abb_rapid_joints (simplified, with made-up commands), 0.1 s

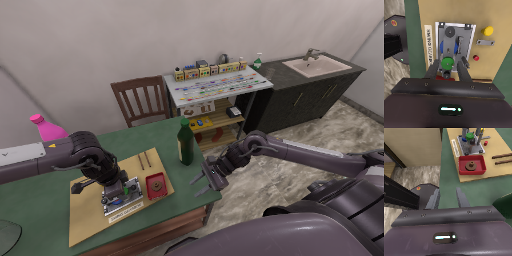R joints -2 70 -25 123 -52 12 29, 321 -131 91, 1 77 -64, 100 -1 0, 40. L joints 100 31 -122 107 -62 1 -103, 430 130 75, 0 0 -100, 100 6 0, 46. Torso joints 706. Base. Camera 128 -33 666, 62 -27 -73, -40 -92 0
T_ROB_R: MoveAbsJ [-2.3,70.0,-24.9,123.1,-51.9,11.5,29.1], v10, fine, tool0;
T_ROB_R: g_MoveTo 40.0;
T_ROB_L: MoveAbsJ [100.1,31.4,-121.7,107.1,-62.3,0.6,-103.3], v10, fine, tool0;
T_ROB_L: g_MoveTo 45.8;
Set_torso [705.9];
Set_base [0.0,0.0,0.0];

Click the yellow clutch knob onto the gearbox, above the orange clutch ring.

T_ROB_L: MoveAbsJ [102.4,32.5,-120.6,108.0,-64.2,2.6,-103.5], v150, fine, tool0;
T_ROB_L: g_MoveTo 33.8;
